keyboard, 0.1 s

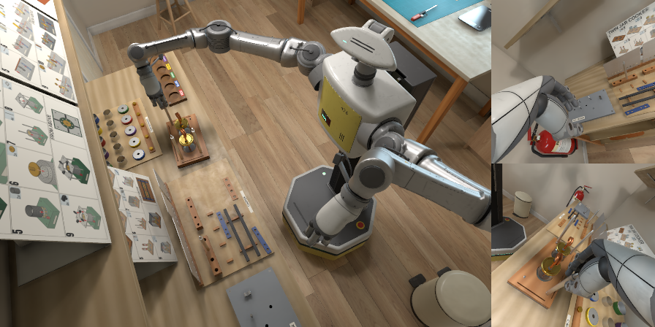R -458 1030 957, 0 100 0, 38 0 -93, 8, tips 16 37 134, 26 61 136, 7 61 135, -11 43 71. L 130 806 274, 0 100 0, 76 0 65, 35, tips 14 -25 134, 26 -77 136, 7 -77 135, -11 -43 71. Base. Camera 2061, -7 85 52, 100 8 0

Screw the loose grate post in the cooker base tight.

R> e1 x4 thumb 0 -2 0 index 0 -2 0 middle 0 -2 1 L> x1
